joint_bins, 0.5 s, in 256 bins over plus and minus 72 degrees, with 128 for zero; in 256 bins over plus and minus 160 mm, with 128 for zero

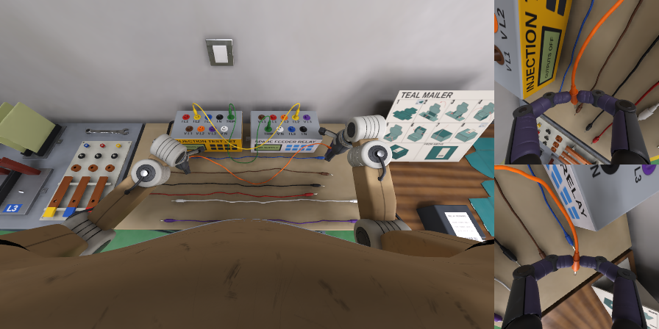R joints 9 6 0 104 -1 -93 32, 432 -331 111, 34 -11 -94, 81 -48 35, 6, tips 0 -12 129, 0 11 130. L joints 11 21 -38 108 8 -94 55, 392 250 88, 37 20 -91, -84 -35 -41, 7, tips 0 8 130, 0 -15 130. Torso joints 671. Base. Head 0 63. Camera 78 0 670, 45 0 -89, 0 -100 0

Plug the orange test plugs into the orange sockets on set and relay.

138 125 108 135 152 148 166 0 128 131 125 128 125 123 119 131 135 139 137 164 145 0 128 126 126 128 130 126 128 128 128 128 128 128
